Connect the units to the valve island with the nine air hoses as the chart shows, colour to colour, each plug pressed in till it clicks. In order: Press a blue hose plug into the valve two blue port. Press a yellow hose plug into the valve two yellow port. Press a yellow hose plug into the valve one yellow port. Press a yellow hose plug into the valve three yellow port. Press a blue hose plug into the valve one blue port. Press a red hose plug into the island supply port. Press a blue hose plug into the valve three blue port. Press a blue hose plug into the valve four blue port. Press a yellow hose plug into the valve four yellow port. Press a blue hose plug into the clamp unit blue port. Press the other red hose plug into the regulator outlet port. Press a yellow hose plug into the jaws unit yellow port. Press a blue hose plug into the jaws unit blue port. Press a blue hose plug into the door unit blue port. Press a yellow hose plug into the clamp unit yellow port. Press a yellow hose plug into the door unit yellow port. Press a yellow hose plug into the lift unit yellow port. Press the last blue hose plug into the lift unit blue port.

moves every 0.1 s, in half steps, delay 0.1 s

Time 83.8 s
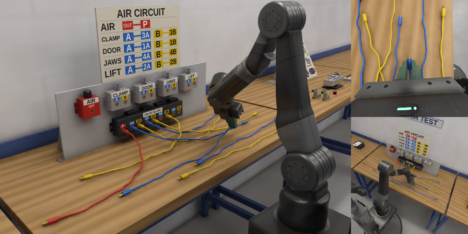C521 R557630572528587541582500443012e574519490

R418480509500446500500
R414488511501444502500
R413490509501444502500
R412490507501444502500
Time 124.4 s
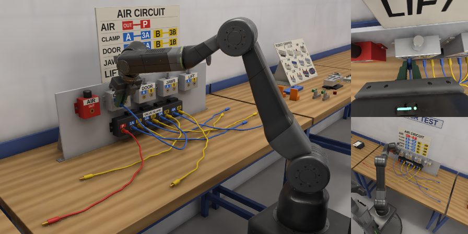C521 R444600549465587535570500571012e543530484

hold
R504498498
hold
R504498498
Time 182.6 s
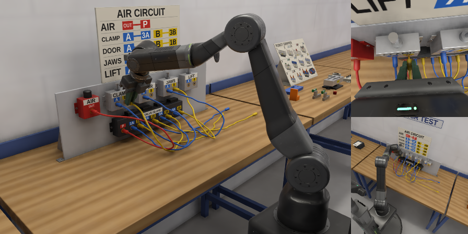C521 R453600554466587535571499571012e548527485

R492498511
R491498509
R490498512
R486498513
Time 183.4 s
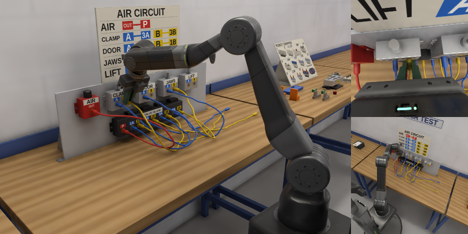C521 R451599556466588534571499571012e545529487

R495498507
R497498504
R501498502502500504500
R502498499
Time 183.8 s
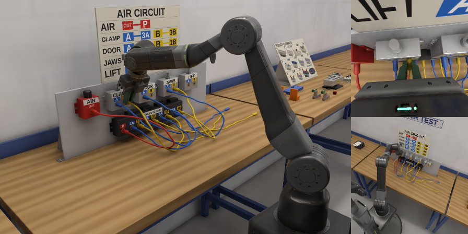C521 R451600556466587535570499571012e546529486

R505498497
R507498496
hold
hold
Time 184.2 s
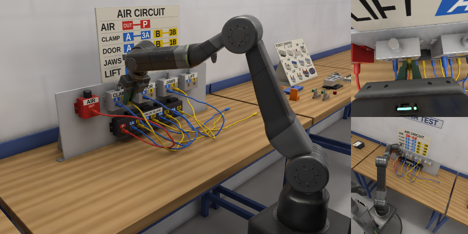C521 R451600556465587535570500571012e547528486

hold
R505498497500500500514
hold
R504498498
hold
R505498497
R506496495
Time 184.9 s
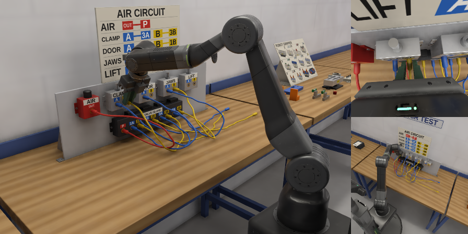C521 R451600556464587535570500571026e547528486

R506492495
R511484495
R521472497500504500500
R534462501500508500500
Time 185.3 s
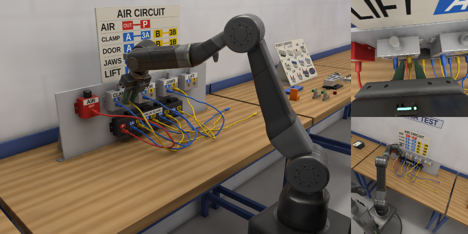C521 R452598555465587535570500571026e548527485

R556458519500514500500
R576464541500520500500
R593476564500530500500
R603488579500536500500
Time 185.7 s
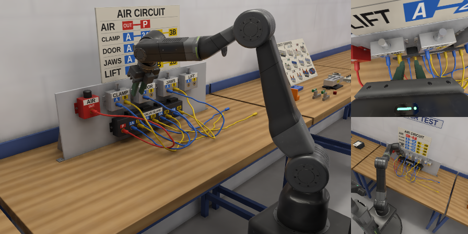C521 R465590561469587539579500562026e558523485

R608494585500536500500
R608498585500536500500
R606498586500538500500
R607498588500538500500
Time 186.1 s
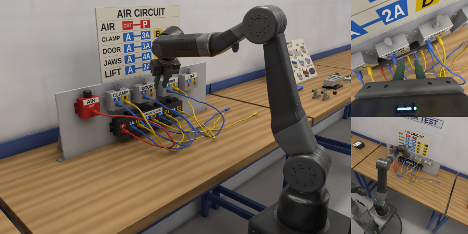C521 R485589577479587545591501542026e562522487

R607500588502538499500
R608500585501538497500
R607498583501538497500
R606500584500538500500
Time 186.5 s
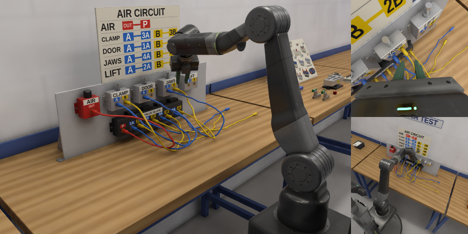C521 R508589596493587549599500515026e566523494

R601514580500536500500
R597530575502534499500
R586554567502530499500
R575574559502528499500
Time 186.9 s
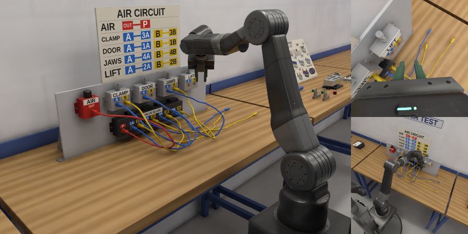C521 R529593613506587549599500488026e567526504

R567592550502524499500
R558604545502520499500
R551604540500518500500
R545598534500516500500
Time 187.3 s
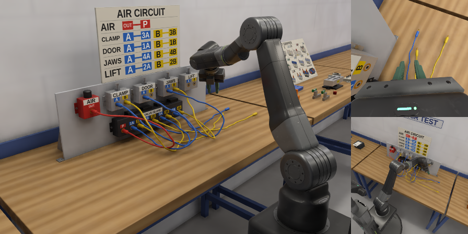C521 R544611625515587548595500470026e566532516

R540580527502514499500
R533560522502510499500
R522536514500508500500
R512518507
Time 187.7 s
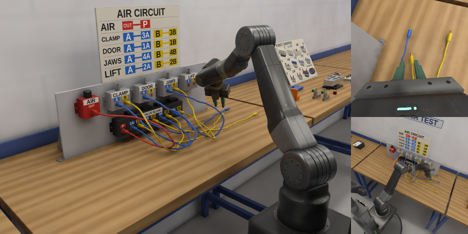C521 R553629632520587546592500460026e565539526

R505504502
R504500500
hold
R501498497500502500500
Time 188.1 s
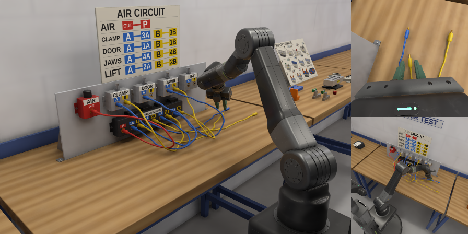C521 R554632633521587545591500459026e565540528

hold
R499498498
hold
R499504498
R502508499
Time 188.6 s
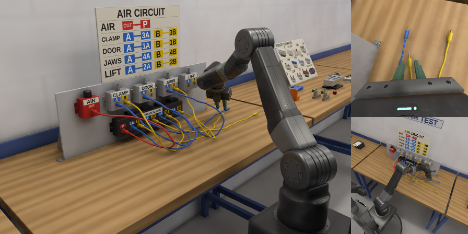C521 R554632633521587545591500458026e565540528

R503518501
R504528503
R503532505
R503530505
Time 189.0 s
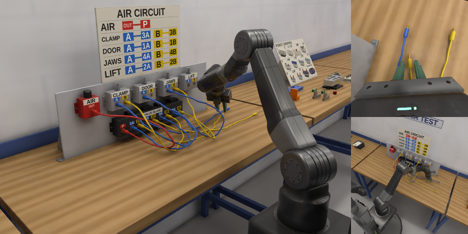C521 R555636634521587545591500458026e564542530

R504522503
R502512499502500499474
R501502497
hold
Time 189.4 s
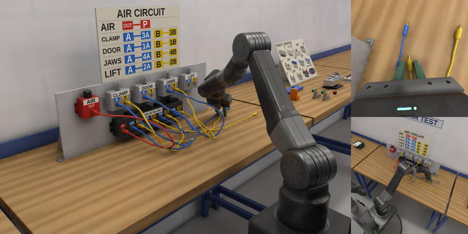C521 R555642635521587545591500458026e564544532

hold
hold
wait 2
R499490498
R498478496
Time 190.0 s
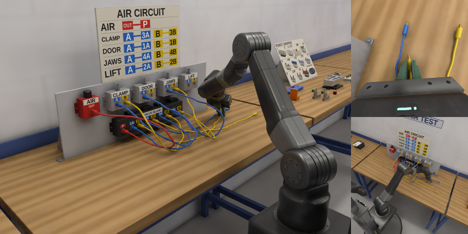C521 R555642635521586545591500458012e564544532

R489458487501494502500
R478436477501490502500
R466412467500484500500
R458396460499480498500
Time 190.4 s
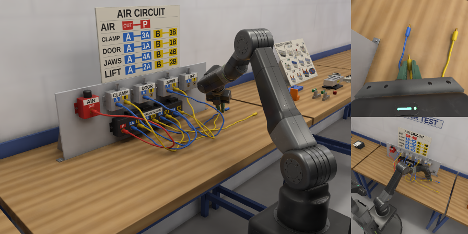C521 R553633633519586547592501461012e565540528

R457384458500478500500
R460378459498478501500
R457380458498478501500
R453390454500476500500
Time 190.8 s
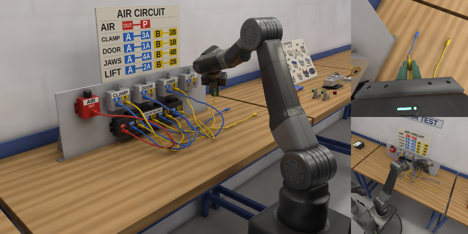C521 R544610625512586549597500476012e567530514

R441412442500470500500
R427436429500464500500
R414466415500456500500
R405486406500452500500
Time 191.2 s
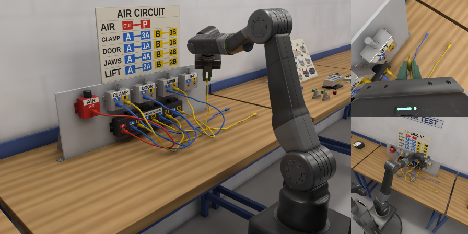C521 R531591613501586550600500498012e570524501

R402496403498448501500
R401500401498448501500
R400500400498448501500
R401502401498450501500
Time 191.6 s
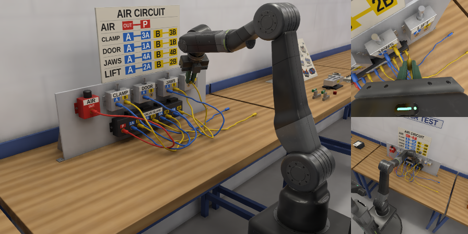C521 R508589590481586546592500539012e571520488

R408514411498454501500
R418528427498458501500
R430538456500470500500
R444540485500482500500
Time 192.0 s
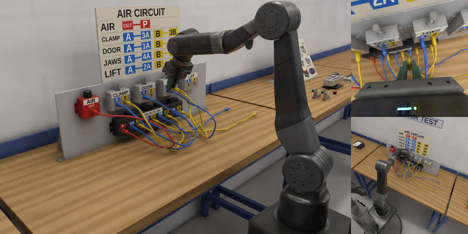C521 R489593573467587537575500567012e568520486

R459532507499490503500
R471520518
R484508517
R491502509
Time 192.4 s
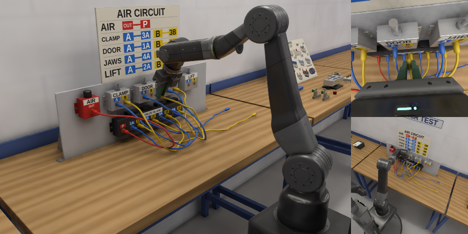C521 R481599574464587535570500571012e563522489

R497498504
hold
hold
hold
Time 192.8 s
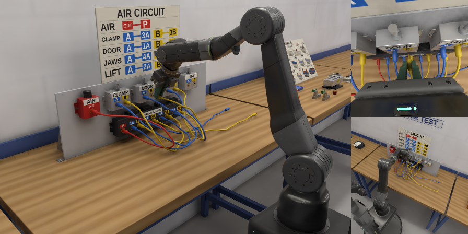C521 R479599576464586535570500571012e561523490

R500498500
R498498501
R495498504
R494498505
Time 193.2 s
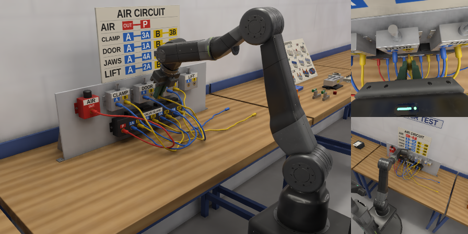C521 R479599576464586535570500571012e560523491

R495498507
R496498506
R494498505
R494498505
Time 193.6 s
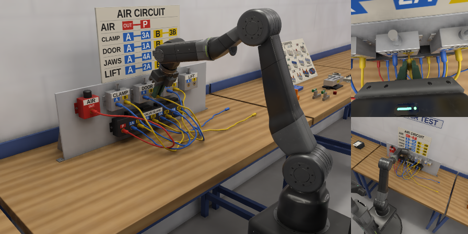C521 R477599578464586535570500571012e559524492

R494498505
R495498507
R491498509
R489498510
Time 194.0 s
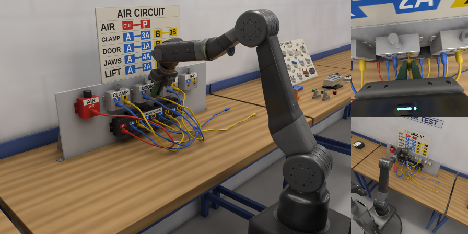C521 R476599579465587535570500571012e558525493

R491498509
R488498512
R486498513
R483500515504500503500
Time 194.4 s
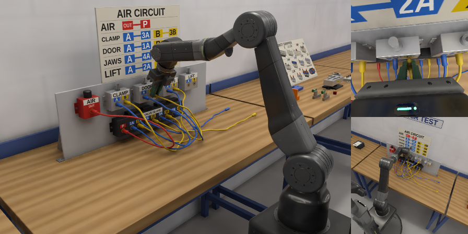C521 R475599579465587534570500571012e557526494

R484500517
hold
hold
R491498509
R494498505
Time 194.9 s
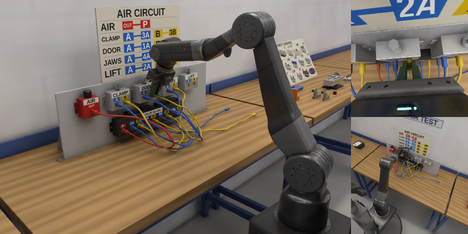C521 R475599580466587534570500571012e555527495

R496498502
R500498500
R503498496
R505498496
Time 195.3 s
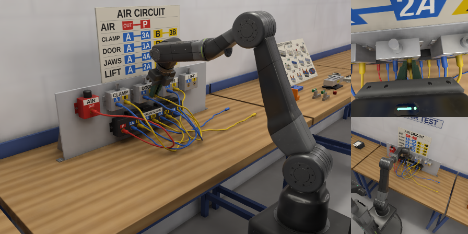C521 R475599580465587535570500571012e556526494

hold
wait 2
R503498496500500500514
hold
R502498499
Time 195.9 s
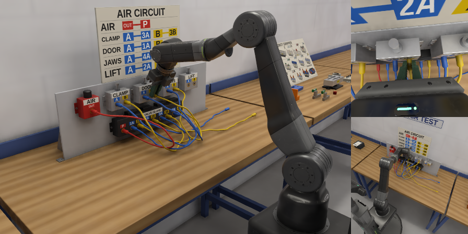C521 R475600580464586536570500571015e557526494

hold
R502498499
R505498496
R507492492
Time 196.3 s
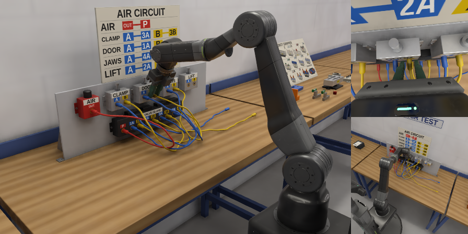C521 R475599580464586536570500571026e557526494

R510484493
R520474495500504500500
R533464499500508500500
R556460510500516500500
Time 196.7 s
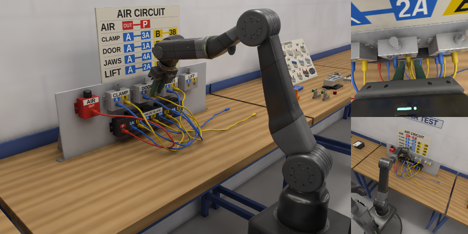C521 R478596579465586536572500570026e559524492

R579464526500526500500
R599476543500536500500
R613486554500542500500
R620496559500544500500
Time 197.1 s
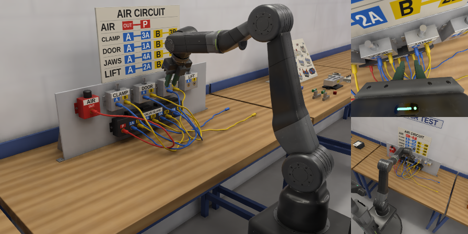C521 R495589586473586543585500553026e566521490

R621496561500546500500
R620498559499546498500
R622498558501546497500
R622500558502548499500
